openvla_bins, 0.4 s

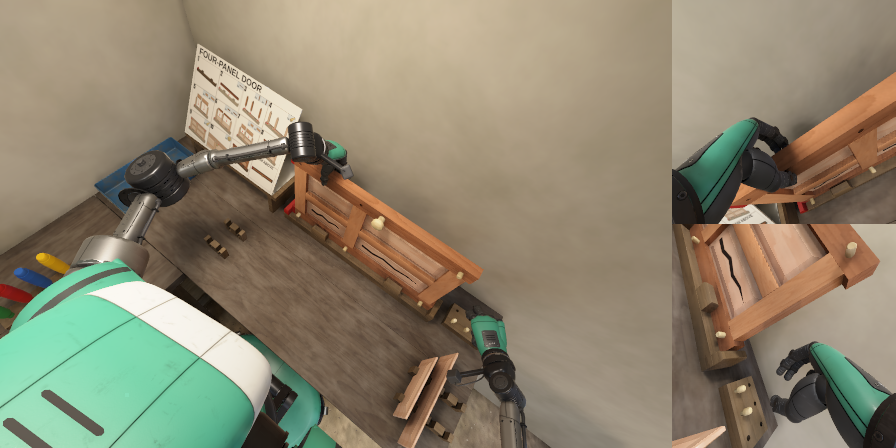R 384 282 836, 22 16 96, -4 -98 17, 30, tips 15 24 124, 24 69 125, 6 69 125, -10 40 66, -22 40 59. L -14 -128 801, -11 48 87, -59 67 -44, 26, tips 12 -24 127, 23 -65 124, 6 -65 123, -10 -40 61, -21 -40 55. Base. Camera 964, 12 -49 -87

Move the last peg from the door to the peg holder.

105 109 99 148 168 90 81 128 128 128 128 128 128 128 128 128 128 128 128 129 127 129 128 128 128 128 128 128 28 128 128 128 128 128 128 128 128 128 128 128 128 128 128 128 128 128 128
